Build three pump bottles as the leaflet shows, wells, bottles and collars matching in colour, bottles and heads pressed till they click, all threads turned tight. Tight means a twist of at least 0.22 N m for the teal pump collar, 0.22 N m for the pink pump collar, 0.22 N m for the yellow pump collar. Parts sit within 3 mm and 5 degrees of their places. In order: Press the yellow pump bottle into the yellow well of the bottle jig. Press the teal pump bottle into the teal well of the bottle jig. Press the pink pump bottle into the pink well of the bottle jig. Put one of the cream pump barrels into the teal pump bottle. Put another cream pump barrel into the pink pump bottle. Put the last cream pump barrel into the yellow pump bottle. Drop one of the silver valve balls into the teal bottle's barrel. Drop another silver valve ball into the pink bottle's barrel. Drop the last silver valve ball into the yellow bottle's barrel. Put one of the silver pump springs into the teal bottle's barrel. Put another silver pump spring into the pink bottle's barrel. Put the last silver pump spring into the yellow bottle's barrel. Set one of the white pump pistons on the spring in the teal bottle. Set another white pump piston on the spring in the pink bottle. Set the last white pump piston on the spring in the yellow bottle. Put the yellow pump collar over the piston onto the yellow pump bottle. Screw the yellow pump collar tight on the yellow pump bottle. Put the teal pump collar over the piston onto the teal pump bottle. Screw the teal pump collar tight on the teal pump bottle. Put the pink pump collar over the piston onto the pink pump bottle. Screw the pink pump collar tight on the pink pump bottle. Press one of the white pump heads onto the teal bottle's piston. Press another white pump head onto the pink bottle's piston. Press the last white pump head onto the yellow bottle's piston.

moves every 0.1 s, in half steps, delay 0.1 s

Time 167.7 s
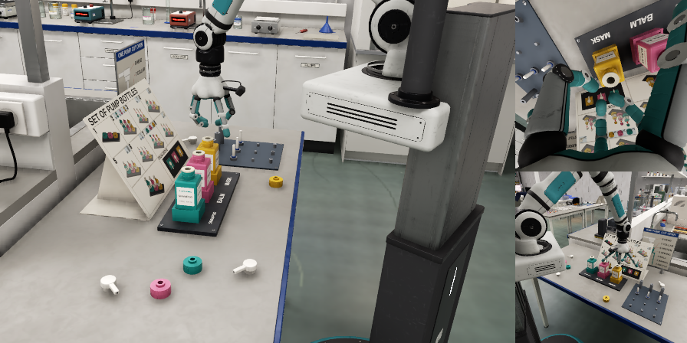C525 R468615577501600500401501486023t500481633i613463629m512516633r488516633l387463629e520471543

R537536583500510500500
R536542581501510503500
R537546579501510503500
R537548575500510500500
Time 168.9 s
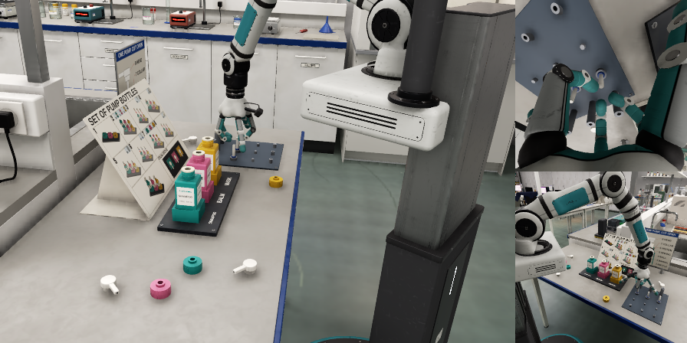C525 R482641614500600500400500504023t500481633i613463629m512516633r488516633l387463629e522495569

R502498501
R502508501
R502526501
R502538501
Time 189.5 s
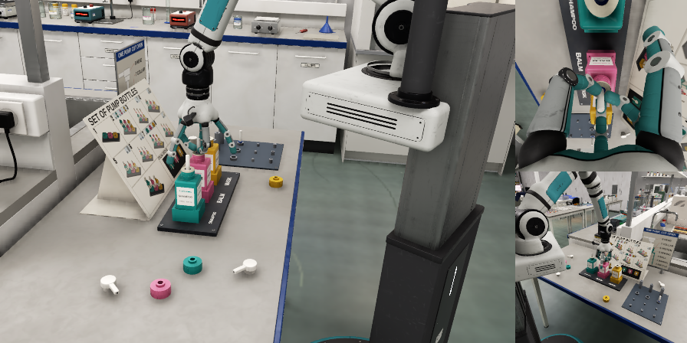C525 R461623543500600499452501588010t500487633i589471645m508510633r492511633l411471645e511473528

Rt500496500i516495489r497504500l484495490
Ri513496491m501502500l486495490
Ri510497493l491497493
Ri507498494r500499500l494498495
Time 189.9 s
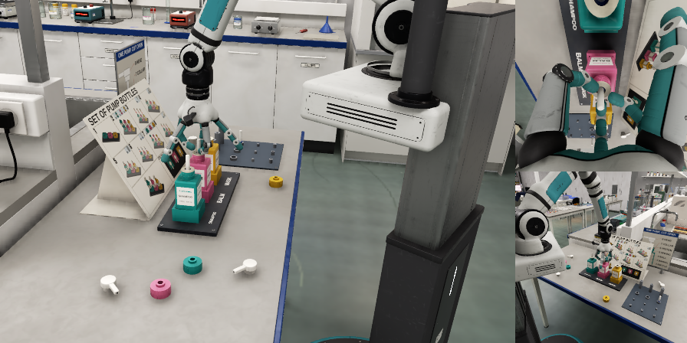C525 R461623543500600499452501588023t500481632i607465634m512515633r488516632l392465634e511473528

hold
R503492499i502499498l498499498
R504468500i502499498
R504444505
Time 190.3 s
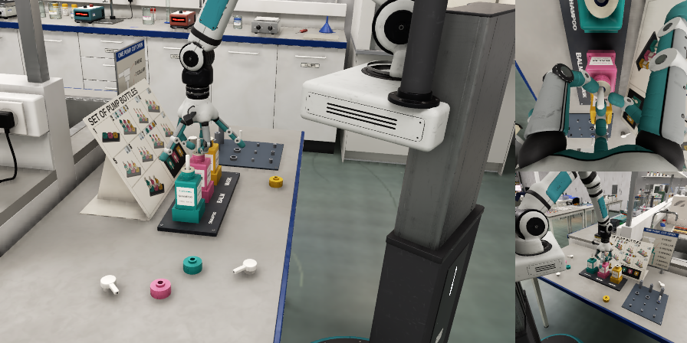C525 R461622543500600499452501588022t500481632i609465633m511515632r489515632l388464630e512472528

R506430519500504500500i502499498
R510432540500508500500
R515458569500510500500
R519488595500512500500
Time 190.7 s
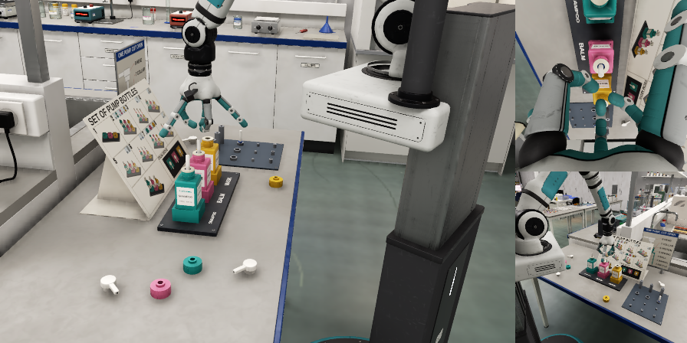C525 R462608550499600500455500590022t500481632i613463629m512515632r489515632l388463630e520464528

R519508603500512500500
R519518603500514500500
R520522602500514500500
R521524600503514499500
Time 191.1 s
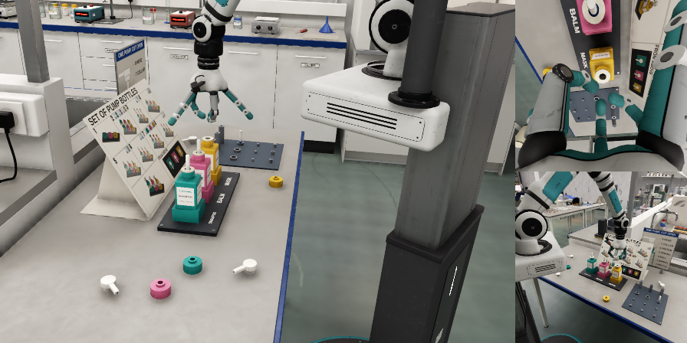C525 R466610572500600499465501594022t500481632i613463629m511515632r489515632l388463630e522467539

R521524600503514499500
R521524600502512501500
R520526602502512501500
R520526602502514501500
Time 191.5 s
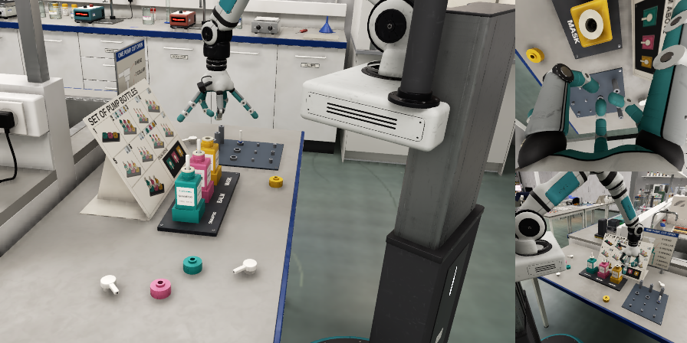C525 R470616595500600499474501597022t500481632i613463629m511515632r489515632l388463630e521475551

R521526600502514501500
R521524600502514501500
R522526598501514498500
R522528598501514498500
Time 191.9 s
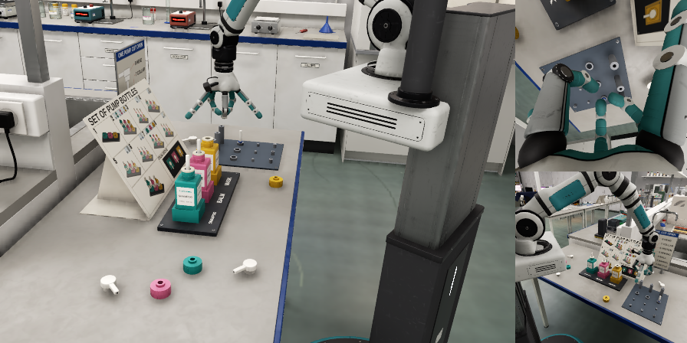C525 R474622618499600499485501599022t500481632i613463629m511515632r489515632l388463630e523486563

R525532597502514501500
R528536595502512501500
R536544585502512501500
R538550573502512501500
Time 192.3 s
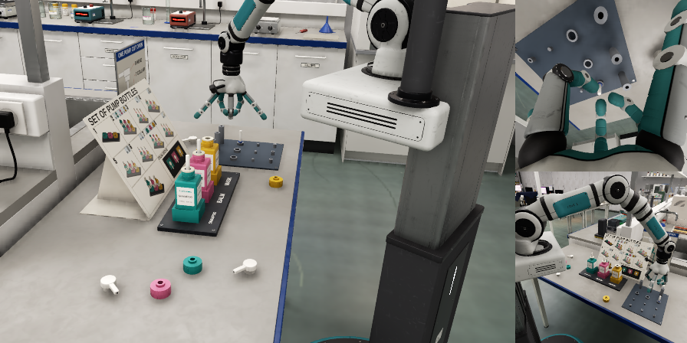C525 R478629637500600499494501600022t500481632i613463629m511515632r489515632l388463630e525501575

R538550548502510501500
R533542522503508499500
R520522506
R505504498502502501500
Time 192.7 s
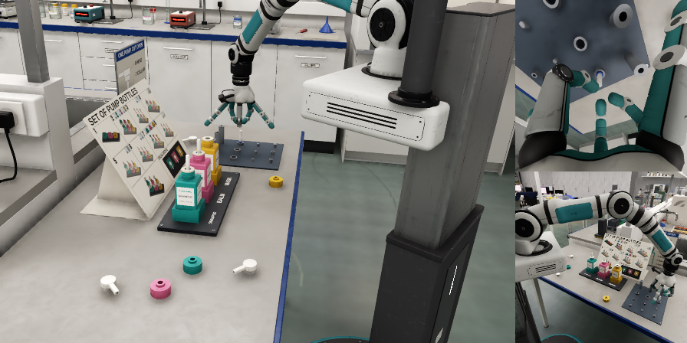C525 R486641649500600499502501600022t500481632i613463629m511515632r489515632l388463630e528513581

hold
hold
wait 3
R499498497
hold
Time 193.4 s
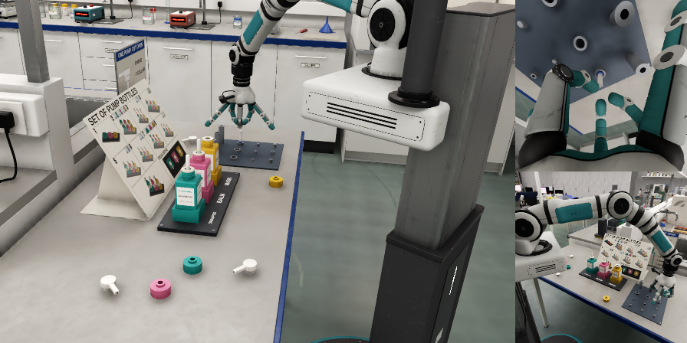C525 R486641649500600500503500600022t500481632i613463629m511515632r489515632l388463630e529513582

hold
hold
R504516497
R506536497
R506542497
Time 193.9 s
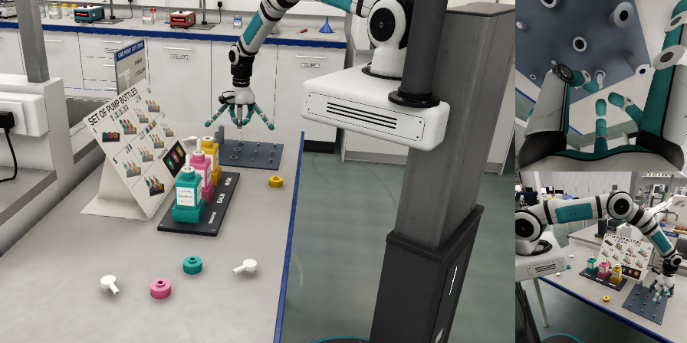C525 R486641648500600500503500600022t500481632i613463629m511515632r489515632l388463630e528514582

R504536497
R501534498
R500530500
R501520498
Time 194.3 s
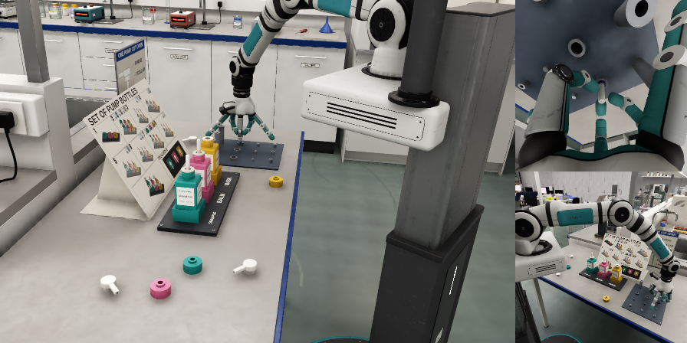C525 R487650648500600500503500600022t500481632i613463629m511515632r489515632l388463630e528522583

hold
hold
Rt500501500m499499500r501499500
Rt500504500m497496500r503497500
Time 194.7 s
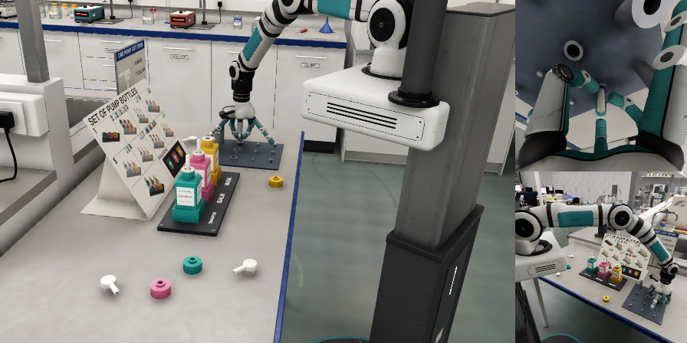C525 R487654648500600500503500600022t500481632i613463629m511515632r489515632l388463630e528524583

hold
Rt500504500m497496500r503496500
Rt500504500m497496500r503496500
Rt500504500m497496500r503496500
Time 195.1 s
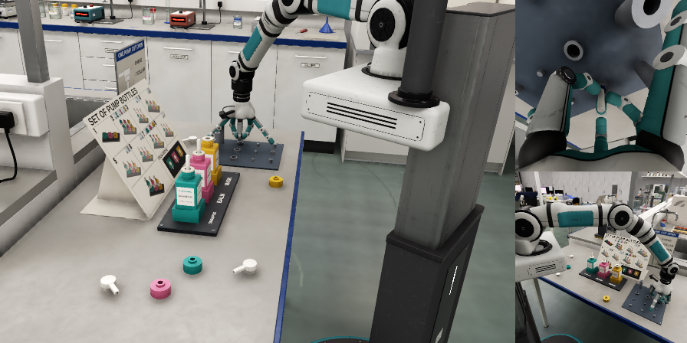C525 R487654648500600500503500600012t500486632i613463629m508511633r492511632l388463630e528524583

Rt500504500m497496500r503496500
Rt500500501m498498500r501498500
Rt500507494i499501501m496494494r504494494l502501502
Rt500514487i496502504m491489488r508489488l506502505
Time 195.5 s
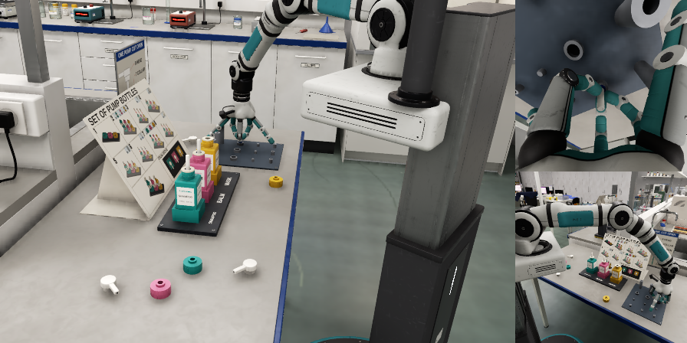C525 R487654648500600500503500600007t500488633i613463629m507509634r493509633l388463630e528524583

Rt500519481i494502506m488485482r512485482
Rt500518483i494502505m488486484r511486484l506502505
Ri494502505m488485484r512485484l506502505
Rt500518484i494502505l506502505
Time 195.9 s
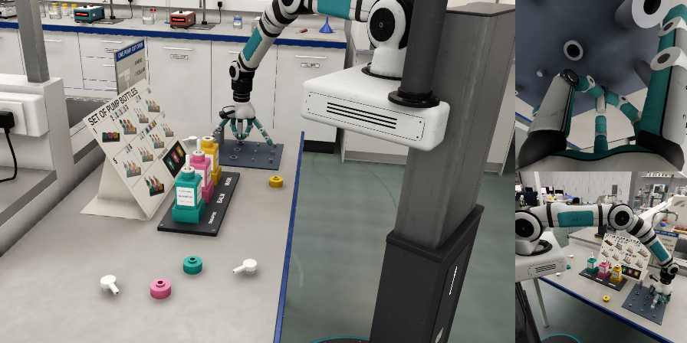C525 R487654648500600500503500600005t500490631i606466635m506508632r493508632l394466635e528524583

Ri494502505l506502504
R502492496m488485483l506502504
R501470494l506502504
R498444487497500501500l506502504
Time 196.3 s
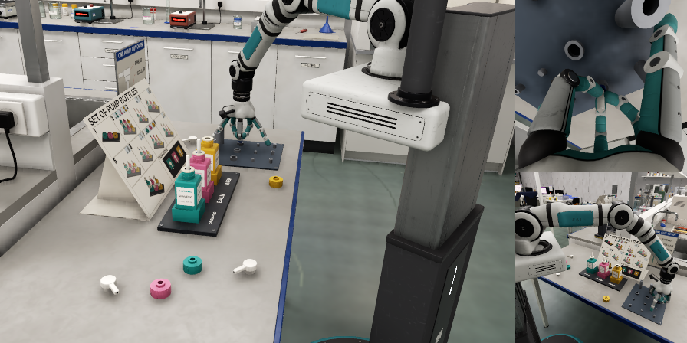C525 R487653648500600500503500600005t500490632i600468640m506508632r493508632l402468640e528523583

R488428464
R478422440495500502500
R471428423492500502500
R470438416492500502500
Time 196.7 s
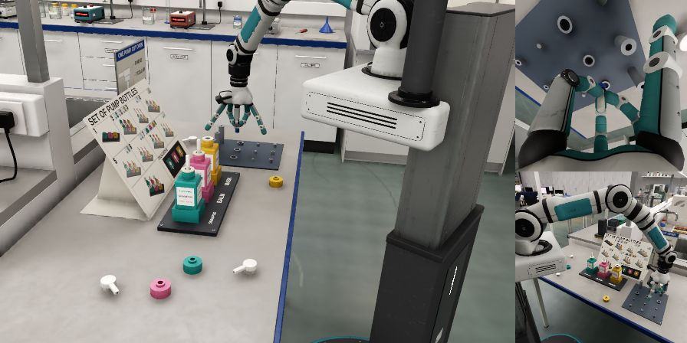C525 R484639641499600498503502600005t500490632i600468640m506508632r493508632l406470644e527508579

R468446412495500502500
R465448409494500503500
R466452407492500502500
R465454409492500502500
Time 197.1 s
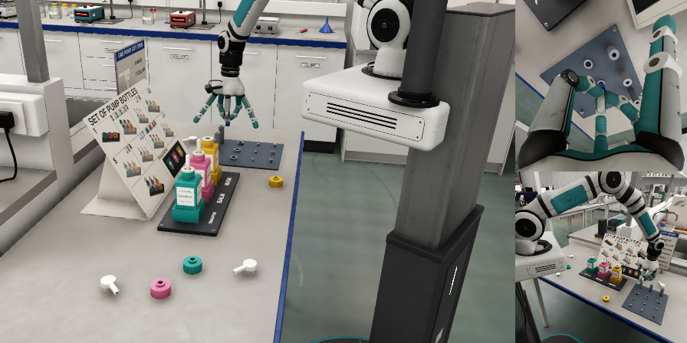C525 R476626618496600493503507600005t500490632i600468640m506508632r493508632l407470644e524492569

R465454409492500502500
R466454407492500502500r513485483l499500499
R470458404492500502500
R473466402492500502500
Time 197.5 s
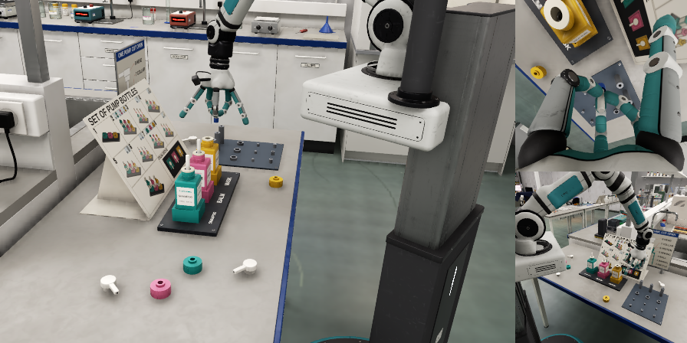C525 R468616597495599488503512599005t500490632i600468640m506508632r493508632l407470644e522481559

R479478400492500502500m487485482l502500501
R487490402494500503500
R499508422494500503500
R511520447
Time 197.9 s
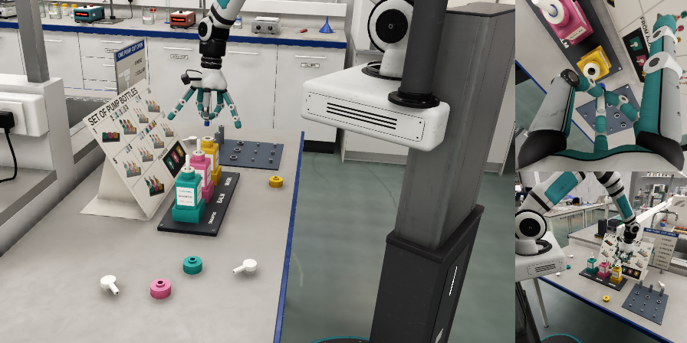C525 R464612576493598484502516599005t500490632i600468640m506508632r493508632l408470644e521473548

R512516474
R506504494
hold
hold
hold
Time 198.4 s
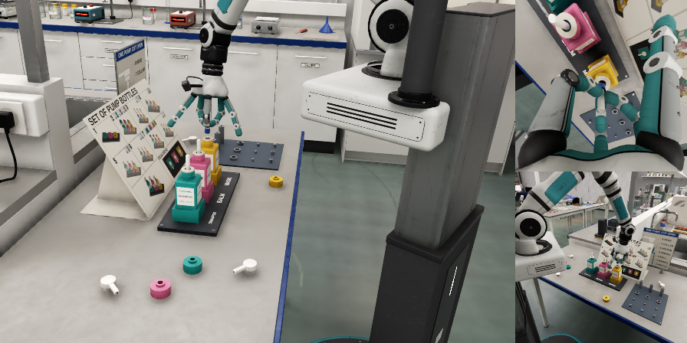C525 R465615571493598482503518598005t500490632i600468640m506508632r493508632l408470644e520473546

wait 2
R504500502
hold
R504498500
Rr514486483
hold
R504508502497500501500
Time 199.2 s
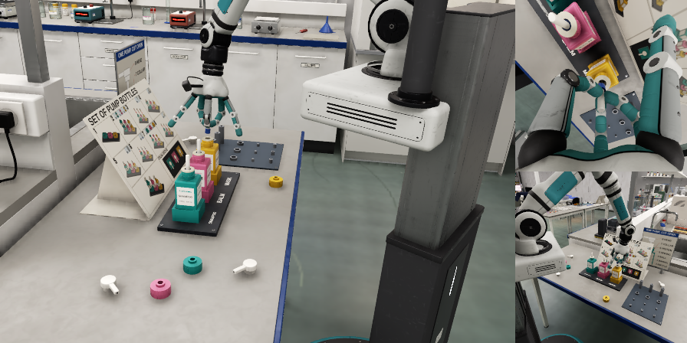C525 R465615571493598482503518598005t500490632i600468640m506508632r493508632l408470644e520473546

R504516502
R504516502
R502512501
R504508502
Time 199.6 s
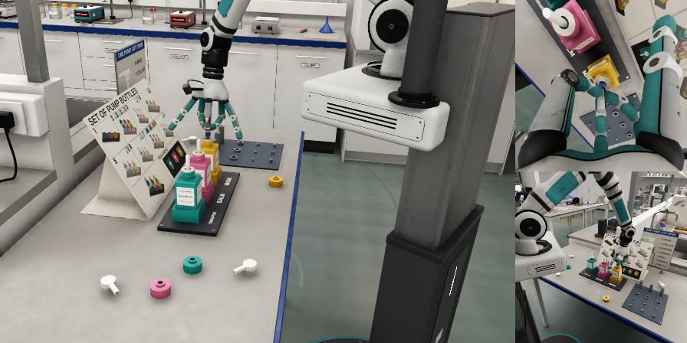C525 R465618571493598481502519598005t500490632i600468640m506508632r493509632l408470644e519475548

R504502505
R504500502505500498500
R503502499512500495500t500517484m486486482
R502504496517500493500
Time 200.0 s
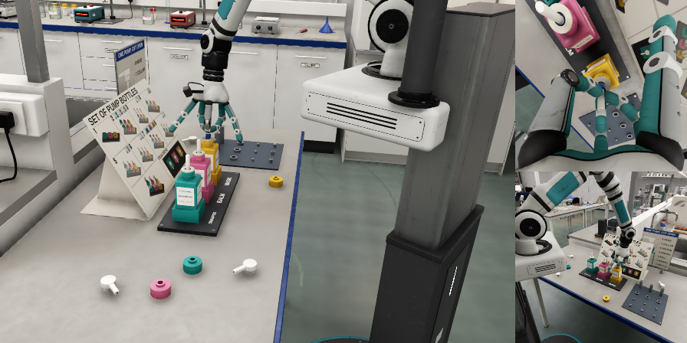C525 R465620571493598482503518598005t500490632i600468640m506508632r494509632l408470644e519475548

R501504494520500493500
R501504494517500493500
R500504496514500496500
R501502498508500498500
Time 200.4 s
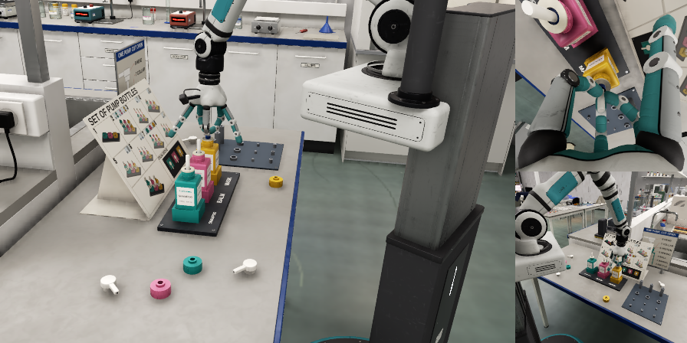C525 R465621571498600495503505600005t500490632i600468640m506508632r494509632l408470644e516475543

hold
hold
hold
R503502499
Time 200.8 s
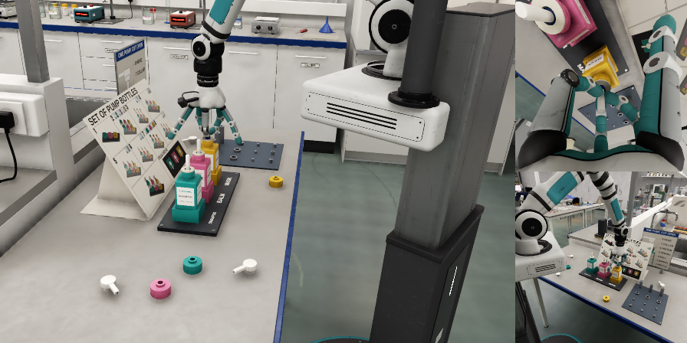C525 R465622571499600499503501600005t500490632i600468640m506508632r494509632l408470644e516475542

R503506499t500513489m489489487r511489488
Rt500505496m496496496r504496496
R504500502t500499500m500500501r500500501
Rm500501500r500501500
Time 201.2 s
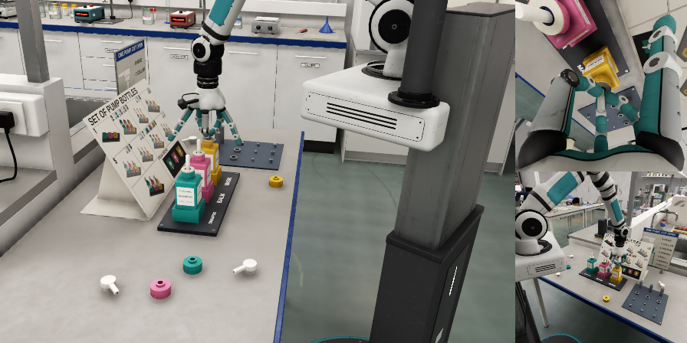C525 R465623570499600499503501600005t500490632i600468640m506509633r494509632l408470644e515475542

Rt500499500m501501500r499501500
R503498499t500499499
Rt500497499m502502499r498502499
Rt500493500i504499497m504506499r496506499l493498496
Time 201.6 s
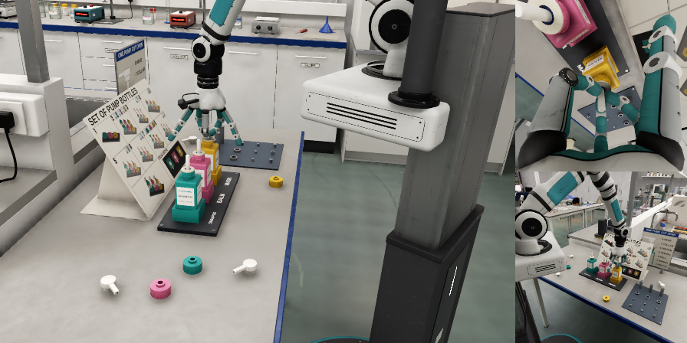C525 R465623570499600499503501600009t500488632i600468640m508510633r492510633l408470644e515476543

Ri506498495l488496492
Ri509497492l484495489
Ri508497493r499501501
Ri507497494l491497492
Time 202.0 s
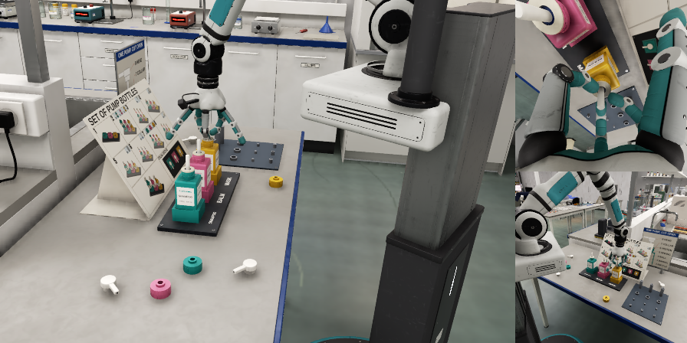C525 R465623570499600499503501600022t500481632i605466636m511515632r489515632l398466638e515475543

Ri505498496l494498495
hold
R503494499
R503476499
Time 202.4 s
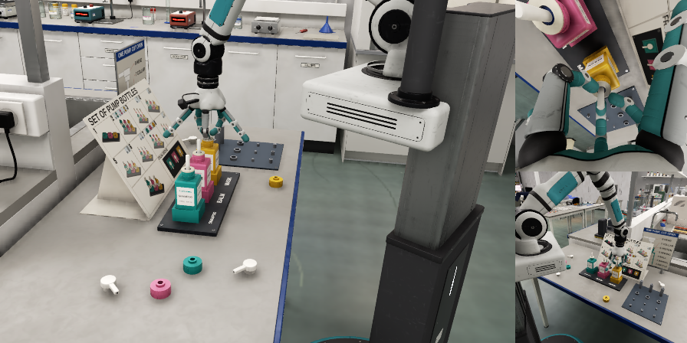C525 R465623570499600499503501600023t500481632i613463629m512516632r489515633l388463630e515475543

R504456502
R504440502
R504434502
R502442501
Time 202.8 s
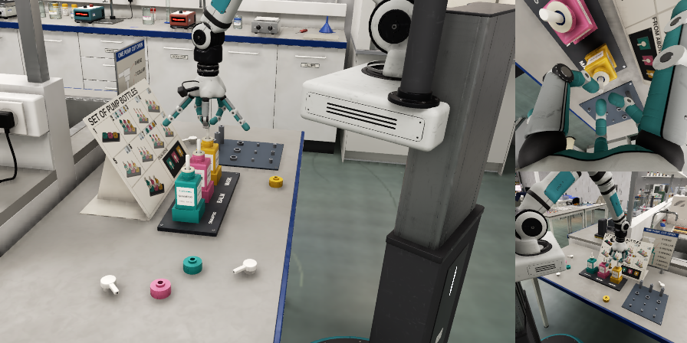C525 R465612571499600499503501600023t500481632i613463629m512516632r489515633l387463629e519470540

R503454499
R503474499
hold
hold
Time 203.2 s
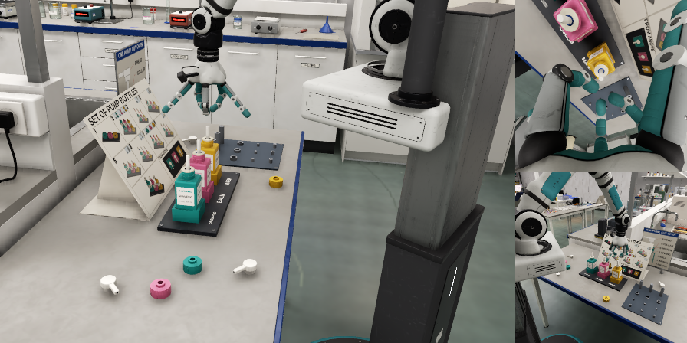C525 R465605570499600499503501600023t500481632i613463629m512516632r489515633l387463629e524465538

R504498502t500500501m500500501
Rt500492507i496501503m505506507r495507506l504501503
Rt500474515i488504510m517524516r482525516l512504510
Rt500450516i480507514m532544516r468544516l520507514
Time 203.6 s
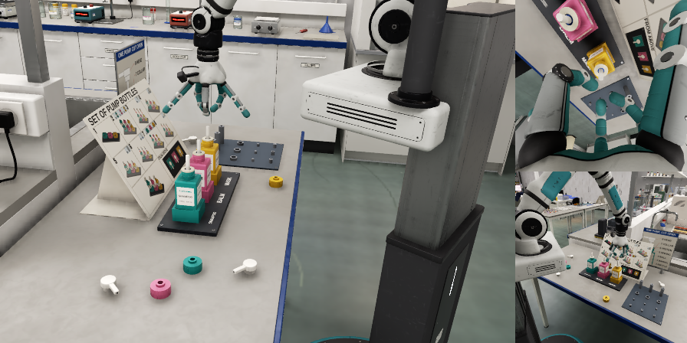C525 R465605571499600499503501600032t500476637i610464632m514519637r486519637l390464632e524465538

Rt500446508i478507513m533545507r467545507l522507513
Rt500457499m525535498r475535498
Rt500477496i491503504l508503504
Rt500490497
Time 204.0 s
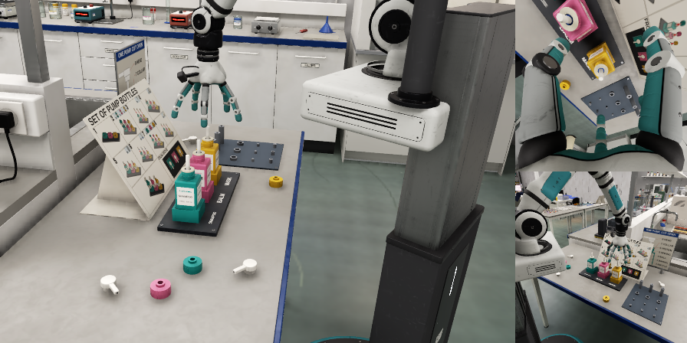C525 R465605571499600499503501600153t500416648i588471646m550569649r450568648l412471646e524465538

hold
hold
Rl501500500 B499500500
B492499500
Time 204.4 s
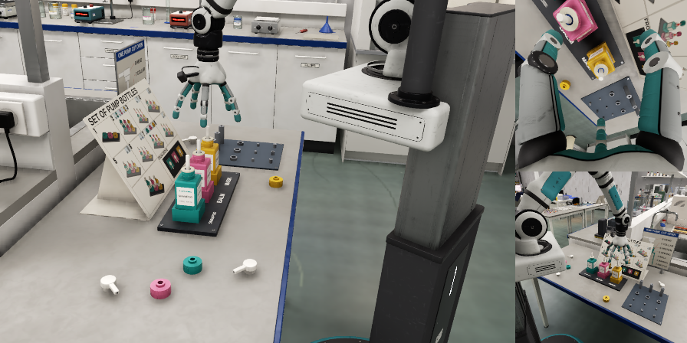C525 R465605571499600499503501600158t500410646i586472647m553573647r447573647l414472647e524465538

B480497500
B466495500
B454493499
B446492499
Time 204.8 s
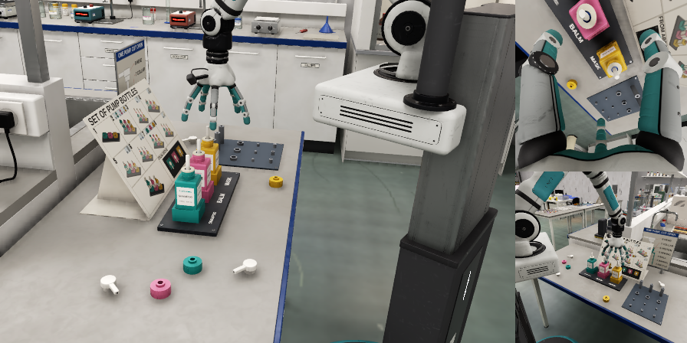C525 R474605565500600499503501600158t500410646i586472647m553573647r447573647l415472647e531465533

B443492500
B443492500
B447492499
B455493499
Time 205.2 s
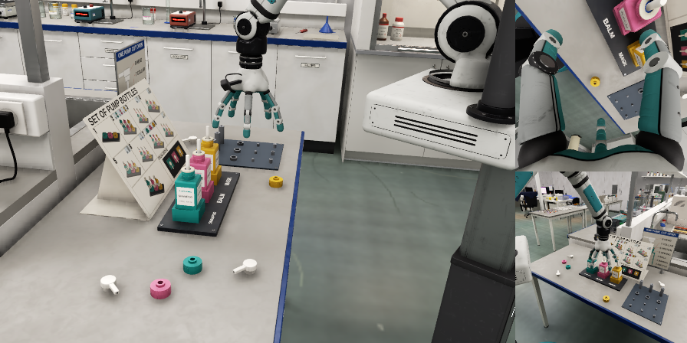C525 R494604553499600499503501600158t500410646i585472647m553573647r447573647l415472647e553465520

B466495500
B480497500
hold
R495502504
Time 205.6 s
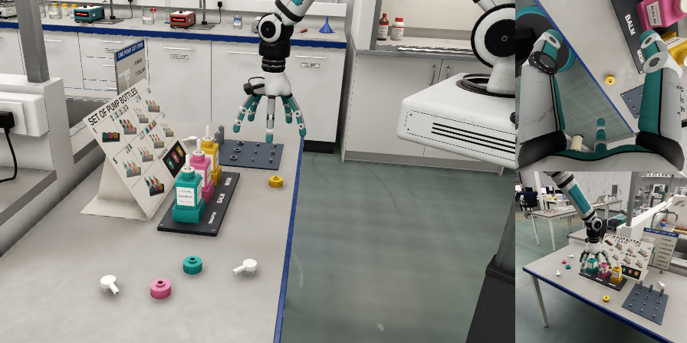C525 R508604545499600499504501600158t500410646i585472647m553573647r447573647l415472647e566465513

hold
hold
hold
hold
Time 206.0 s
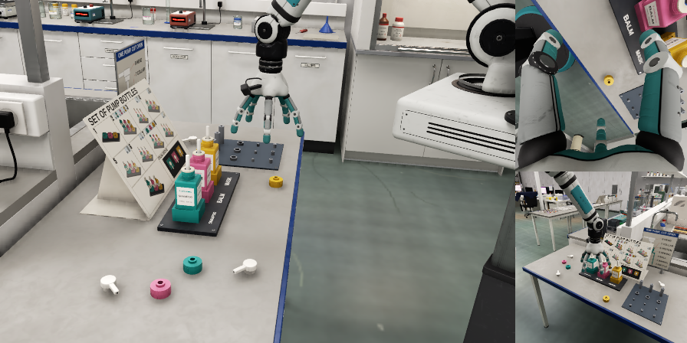C525 R507605546499600499504501600158t500410646i585472647m553573647r447573647l415472647e566465513

hold
hold
R505508507500488500500t500503501i498501500m499498500r501498500l502501500
R509516514500474500500t500507501i494502500m497495500r504495500l505502500
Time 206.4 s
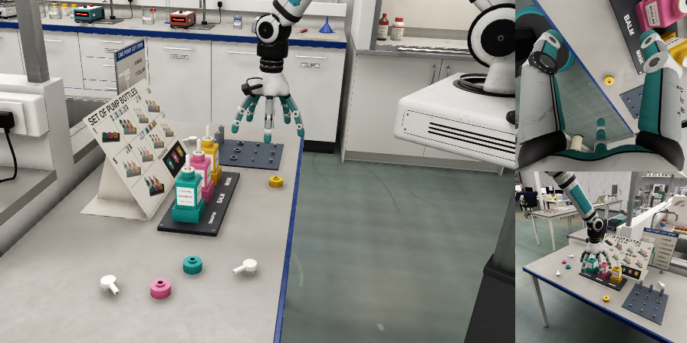C525 R507605546499600499502501600158t500410646i585472647m553573647r447573647l415472647e566465513

R508518515500470500500t500509500i492503500m495493500r505493500l508503500
R509518514500470500500t500510499i491503499m494492499r506492499l509503499
R509518514500470500500t500508499i491503499m494492499r506492499l510503499
R508518515502470501500t500507500i490503500m494492500r506492500l510503500
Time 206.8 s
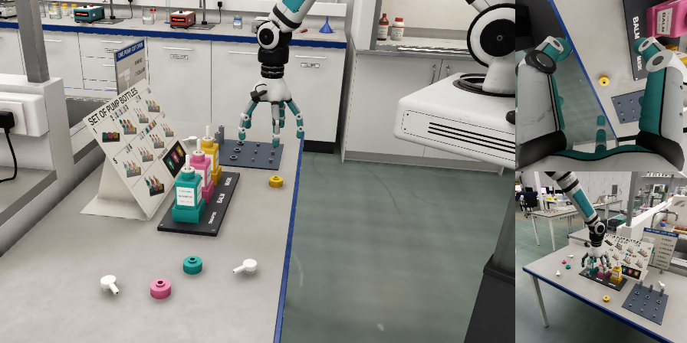C525 R509609549500600499479501598141t500422647i575476647m546563647r454564647l425476647e564468515

R508518515502470501500t500506500i490503500m494492500r506492500l510503500
R508518515500470500500t500506500i489503500m494492500r506491500l510503500
R508518515500470500500t500506500i489503500m494491500r507491500l511503500
R510518515500472500500t500507500i489504500m494491500r507491500l511504500
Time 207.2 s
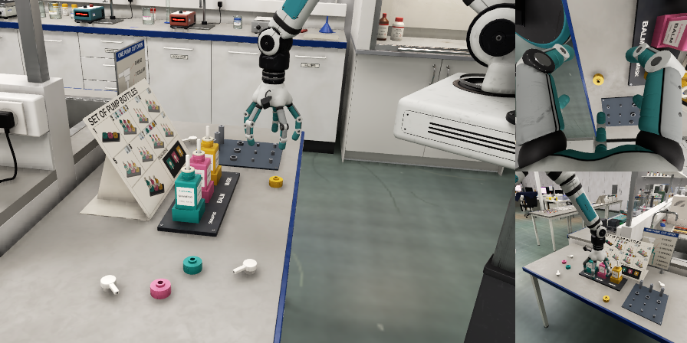C525 R509614553500600499457501590119t500430647i562480646m539554647r461553647l437480646e563471518

R509518514500472500500t500508500i489504500m493491500r507491500l511504500
R508518515499470502500t500508500i489504500m493491500r507490500l511504500
R508518515499470502500t500509500i489504500m493491500r507490500l511503500
R509518514502470501500t500509500i489504500m493490500r507490500l511503500
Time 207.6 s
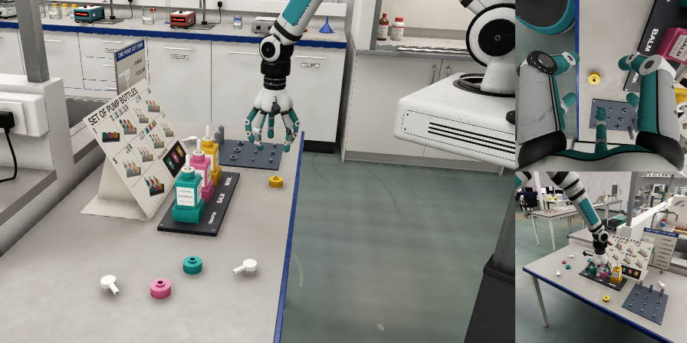C525 R511618556500600499438501578094t500439647i549484647m531543647r470542647l450484647e561474521

R509520514502470501500t500509500i489504500m493490500r507490500l511504500
R509520514500470500500t500509500i489503500m493490500r507491500l511504500
R508518515500472500500t500510500i495501500m497495500r503496500l505502500
R508518515500472500500t500511500i495501500m497496500r503496500l505501500
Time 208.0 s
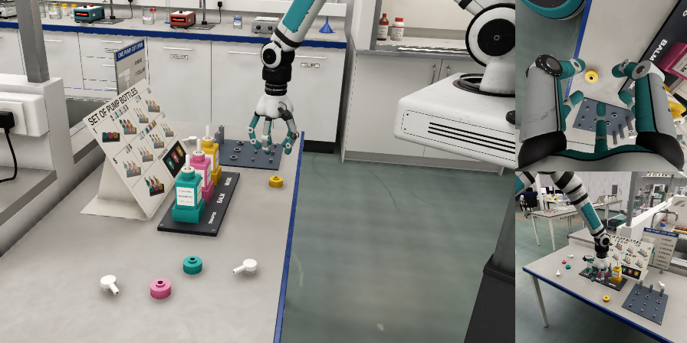C525 R512623559500600499423501564071t500450647i538488647m524533647r477532647l462488647e560477524

R509518514502470501500t500511500l503501500
R509518514502470501500t500503499i494502498m496494498r504494498l506502498
R509518514500470500500t500513496i480507492m487482492r512483492l520507492
R506518514500470500500t500502500i501500500m500501500r499501500l500500501
